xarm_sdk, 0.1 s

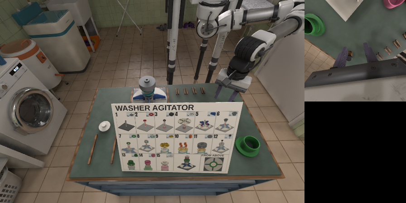R 611 13 147, 8 -6 -99, -55 -84 1, 46. Base. Camera 996 -269 627, -62 -5 -78, 0 100 -7
arm.set_servo_cartesian([610.6, 12.7, 147.1, 179.7, -6.0, -33.2])
arm.set_gripper_position(354)
base.move(0.0, 0.0, 0.0)

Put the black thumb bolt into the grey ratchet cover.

arm.set_servo_cartesian([594.4, 63.0, 126.5, 180.0, -2.3, -22.4])
base.move(0.0, -0.1, 0.0)
